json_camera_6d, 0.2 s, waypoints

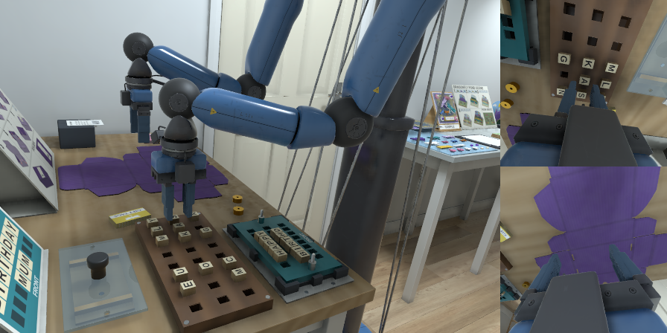R -304 -92 960, -9 94 33, -46 -33 82, 94. L -145 89 699, -9 94 33, -87 9 -48, 29. Base. Camera 369, 9 -94 -33
{"right": {"position": [-0.304, -0.092, 0.960], "rotation": [-0.881, 0.076, -0.467, -0.464, -0.333, 0.821], "gripper": 0.094}, "left": {"position": [-0.145, 0.089, 0.699], "rotation": [0.481, 0.328, -0.813, -0.872, 0.089, -0.481], "gripper": 0.029}, "base": [0.000, 0.000, 0.000]}

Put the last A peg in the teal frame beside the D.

{"right": {"position": [-0.304, -0.092, 0.959], "rotation": [-0.881, 0.076, -0.468, -0.464, -0.333, 0.821], "gripper": 0.094}, "left": {"position": [-0.144, 0.096, 0.701], "rotation": [0.481, 0.331, -0.812, -0.872, 0.084, -0.483], "gripper": 0.029}, "base": [0.000, 0.000, 0.000]}
